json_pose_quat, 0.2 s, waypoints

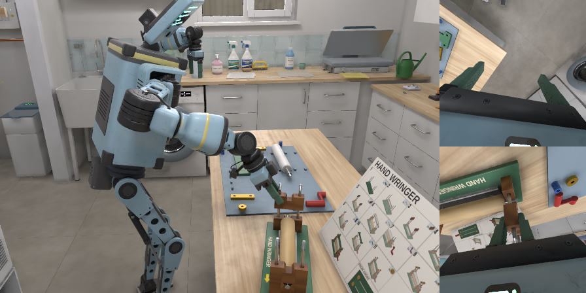R 240 -684 130, 46 -34 -82, 60 80 0, 23. L 388 304 336, 0 0 -100, 0 100 0, 110. Base. Camera -334 -1443 689, 41 83 -38, 89 -45 -1
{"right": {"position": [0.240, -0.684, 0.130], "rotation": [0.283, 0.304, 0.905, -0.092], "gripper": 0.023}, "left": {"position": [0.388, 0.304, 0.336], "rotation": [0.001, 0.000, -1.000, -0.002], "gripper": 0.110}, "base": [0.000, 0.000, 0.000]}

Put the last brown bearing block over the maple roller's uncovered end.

{"right": {"position": [0.239, -0.684, 0.095], "rotation": [0.288, 0.302, 0.903, -0.099], "gripper": 0.000}, "left": {"position": [0.388, 0.304, 0.335], "rotation": [-0.001, 0.000, -1.000, 0.000]}, "base": [-0.001, 0.000, 0.000]}
